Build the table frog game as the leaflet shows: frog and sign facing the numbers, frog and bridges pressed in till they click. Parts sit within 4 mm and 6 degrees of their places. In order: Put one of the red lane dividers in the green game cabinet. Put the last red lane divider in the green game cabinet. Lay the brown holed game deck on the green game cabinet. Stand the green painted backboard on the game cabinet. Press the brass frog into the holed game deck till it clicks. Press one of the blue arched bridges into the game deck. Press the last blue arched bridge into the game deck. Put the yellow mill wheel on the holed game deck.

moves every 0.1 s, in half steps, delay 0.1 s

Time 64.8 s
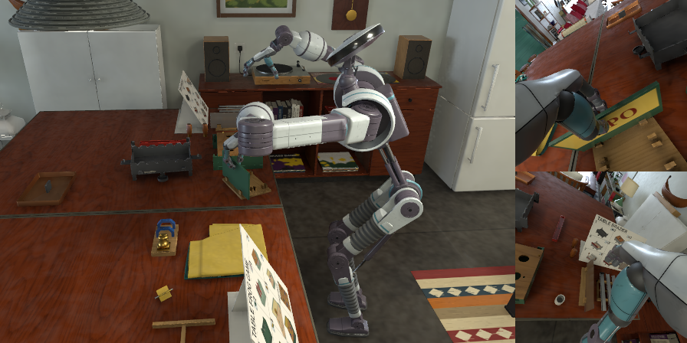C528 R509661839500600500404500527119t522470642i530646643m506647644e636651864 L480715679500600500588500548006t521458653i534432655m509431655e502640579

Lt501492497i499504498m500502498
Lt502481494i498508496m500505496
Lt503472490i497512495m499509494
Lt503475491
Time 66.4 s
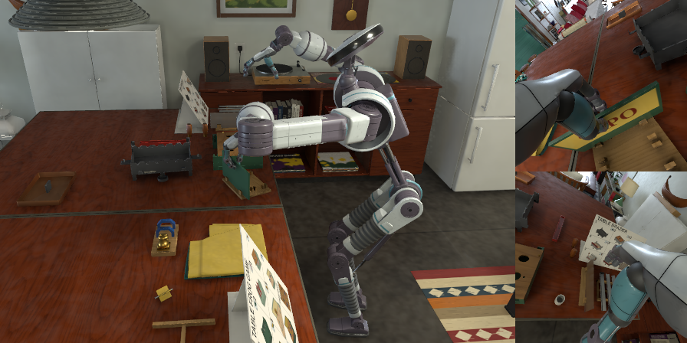C528 R509661839500600500404500527119t522470642i530646643m506647644e636651864 L480715679500600500588500548002t521456653i533433654m509433654e502640579

L500454500
L500446500
L500450500e506468498
L500464500
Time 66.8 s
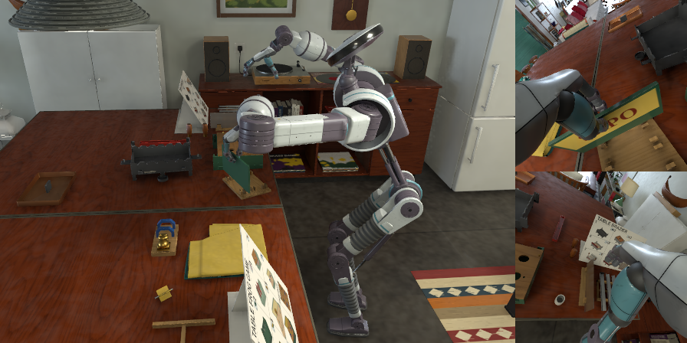C528 R509661839500600500404500527119t522470642i530646643m506647644e636651864 L480706678500600500588500548002t521456653i533433655m509433654e503637578

L500480500
hold
hold
hold
R513500512500506500500 L501482502
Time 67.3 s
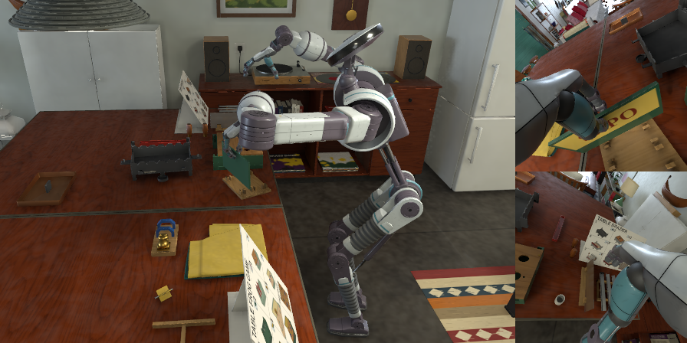C528 R509661839500600500404500527119t522470642i530646643m506647644e636651864 L480703678500600500588500548002t521456653i533433655m509433654e504634578

R528500526500514500500 L501462507e504460507
R545500543500522500500 L507440523500502500500e503430521
R557500557500526500500 L512428545500506500500e500410543
R562500563500528500500 L520432578497510500500e486408575
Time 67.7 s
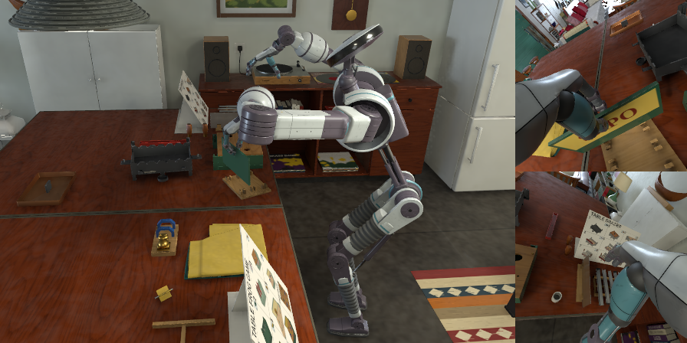C528 R513661844500600500406500535119t522470642i530646643m506647644e638658863 L480697680500600500588500548002t521456653i533433655m509433654e504627580

R561502561502528499500 L525448605497512500500e472428606
R547502549500524497500 L527472624497514500500e462458625
R530500535500516497500 L523488631499516498500e462480628
R514500517502508499500 L511496633499516498500e466488626
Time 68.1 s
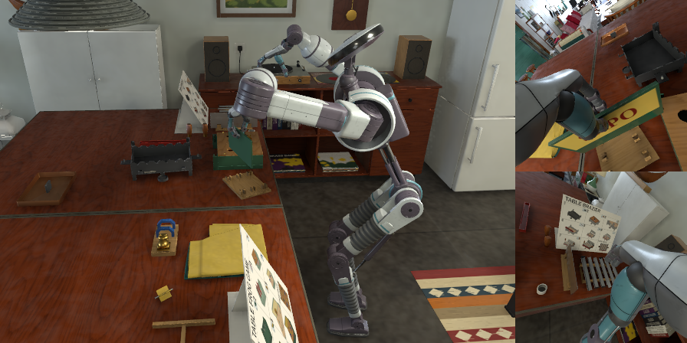C528 R524661855499600500414499550119t522470642i530646643m506647644e642671861 L484686696500600499591501542002t521456653i533433655m509433654e499612599

L496498630500518500500e475492621
L473500628498518501500e480500612
L451500621500518503500e485506597
L425500609501518502500e491510582
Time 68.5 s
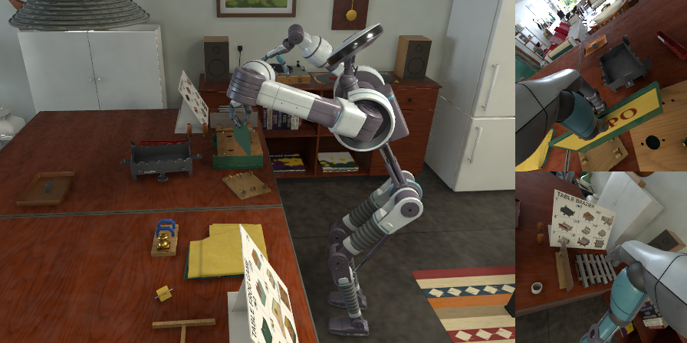C528 R527661858499600500416499555119t522470642i530646643m506647644e642672861 L483686726500600497596501530002t521456653i533433655m509433654e493611625

R500500500 L409498597501518502500e492514562
L400504586501516502500e489532554
L398508577501516504500e486546551
L408518565501514504500e490540543
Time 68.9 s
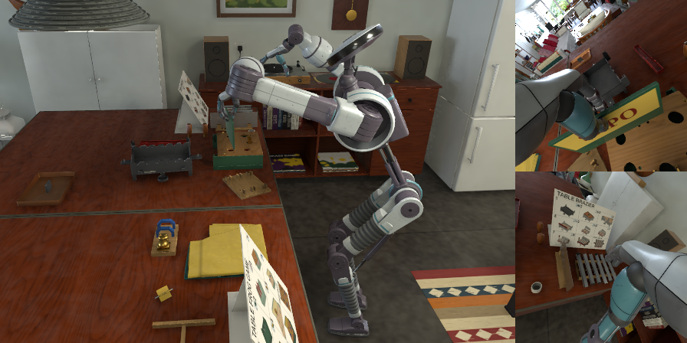C528 R527661858500600500416500555119t522470642i530646643m506647644e642673861 L467686747500600495598501518002t521456653i533433655m509433654e491614641

L425524551503512503500e493532538
L451530534e495526528
L472530516503504503500
L490520503
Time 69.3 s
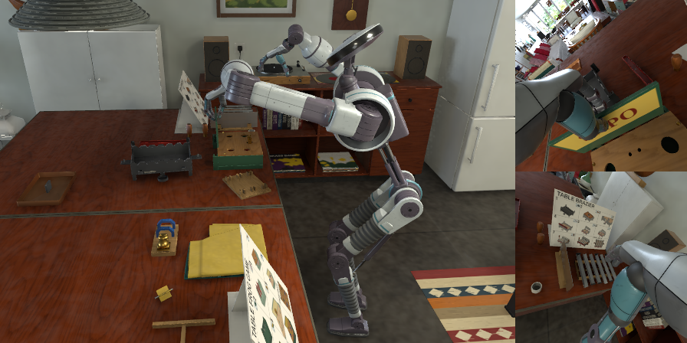C528 R527661858500600500416500555119t522470642i530646643m506647644e642673861 L452690758499600495599501510002t521456653i533433655m509433654e489621650

L495506497
hold
hold
hold
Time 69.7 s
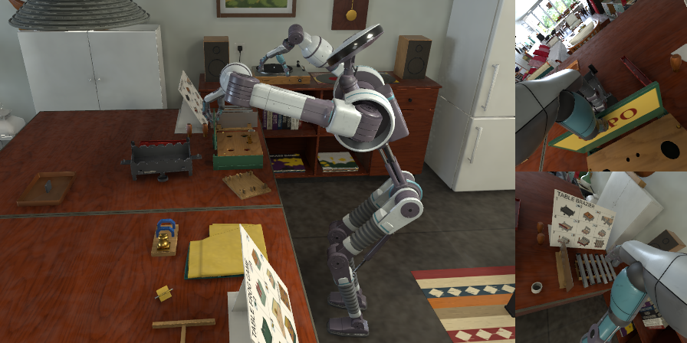C528 R527661858499600500416499555119t522470642i530646643m506647644e642673861 L450693759498600496600503509002t521456653i533433655m509433654e489623650

hold
R501500502
R501500502 L500498500
R501500502
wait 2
L500502500
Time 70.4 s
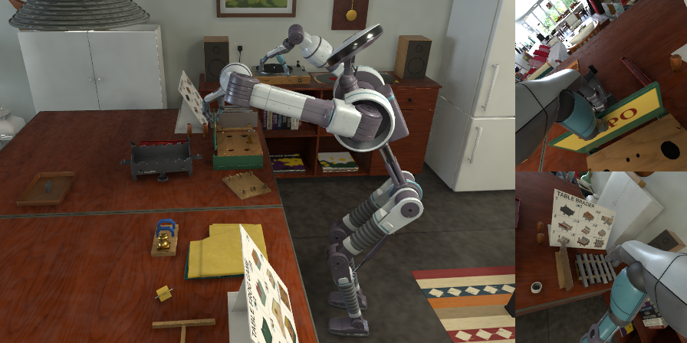C528 R527661858499600500416500555119t522470642i530646643m506647644e642673861 L450693759498600496600503509002t521456653i533433655m509433654e489623650

L502506499
L502510499498500501500
L500510500
L500510500
